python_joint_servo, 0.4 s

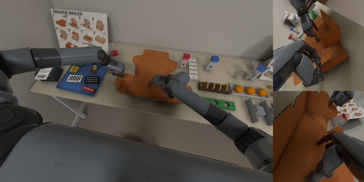R joints 28 36 -55 96 44 -41 -24, 549 -36 18, 26 -4 -96, 28 96 4, 67, tips 17 -11 121, 28 100 125, 6 44 75, -13 40 67. L joints 49 73 -71 104 104 -36 -61, 535 216 83, 17 2 -98, -13 99 0, 0, tips 18 -30 108, 24 -45 107, 6 -45 64, -13 -42 57. Torso joints 734. Base. Camera 111 14 672, 49 10 -87, 21 -98 0
right.servo_j([0.485, 0.624, -0.967, 1.673, 0.772, -0.718, -0.424])
right.gripper.move(0.067)
right.move_thumb(0.017, -0.011, 0.121)
right.move_index(0.028, 0.100, 0.125)
right.move_middle(0.006, 0.044, 0.075)
right.move_ring(-0.013, 0.040, 0.067)
left.servo_j([0.849, 1.266, -1.245, 1.820, 1.824, -0.621, -1.056])
left.gripper.move(0.000)
left.move_thumb(0.018, -0.030, 0.108)
left.move_index(0.024, -0.045, 0.107)
left.move_middle(0.006, -0.045, 0.064)
left.move_ring(-0.013, -0.042, 0.057)
torso.move(0.734)
base.move(0.000, 0.000, 0.000)

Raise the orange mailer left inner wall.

right.servo_j([0.486, 0.610, -0.985, 1.633, 0.776, -0.714, -0.438])
right.gripper.move(0.052)
right.move_thumb(0.020, -0.008, 0.123)
right.move_index(0.028, 0.090, 0.127)
right.move_middle(0.006, 0.044, 0.074)
right.move_ring(-0.013, 0.040, 0.066)
left.servo_j([0.903, 1.265, -1.253, 1.885, 1.751, -0.635, -0.921])
left.move_thumb(0.019, -0.040, 0.103)
left.move_index(0.023, -0.036, 0.100)
left.move_middle(0.006, -0.045, 0.063)
left.move_ring(-0.013, -0.042, 0.056)
torso.move(0.733)
